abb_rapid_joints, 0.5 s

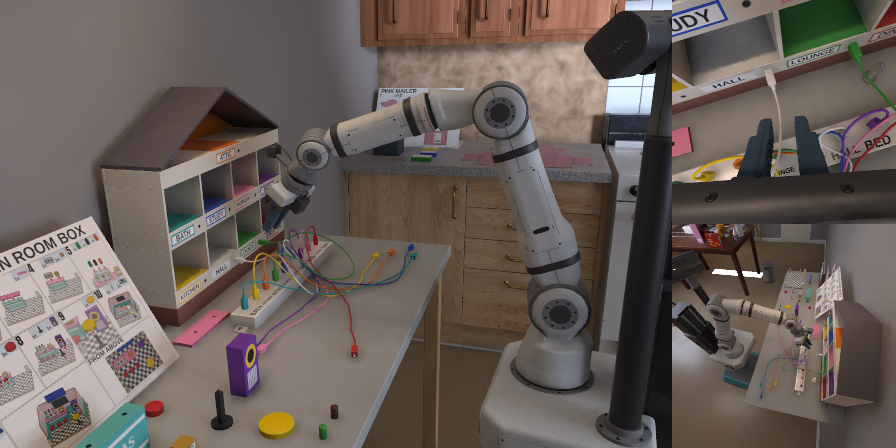R joints -10 14 95 -16 38 27, 675 71 155, 58 -7 -81, -12 -99 0, 19. Torso joints 318. Base. Camera -14 1152 562, 42 -86 -31, -90 -43 -3
MoveAbsJ [-10.1,13.6,94.9,-15.9,38.3,26.9], vmax, fine, tool0;
g_MoveTo 18.7;
Set_torso [317.8];
Set_base [0.0,0.0,0.0];

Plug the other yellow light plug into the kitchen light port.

MoveAbsJ [-12.6,0.9,108.9,-33.2,49.0,62.8], vmax, fine, tool0;
Set_base [-0.1,0.0,0.0];
